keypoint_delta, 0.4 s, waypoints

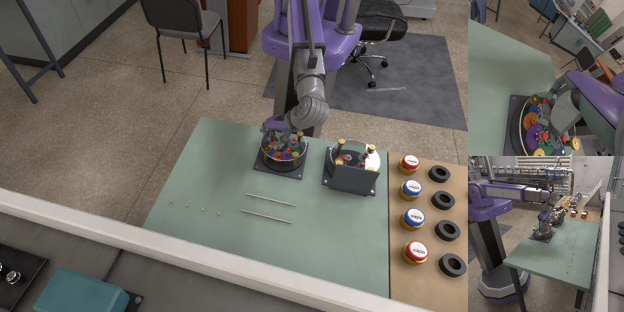R 99 750 664, -1 100 -1, -67 0 74, 0, tips 18 36 104, 19 59 104, 6 33 76, -8 29 70, -17 30 61. Base. Camera 852, -3 77 63, 100 4 0

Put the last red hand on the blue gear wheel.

R507515513501500502503500504t500502499i501497498m500500500r500500498l500500501 B500500500
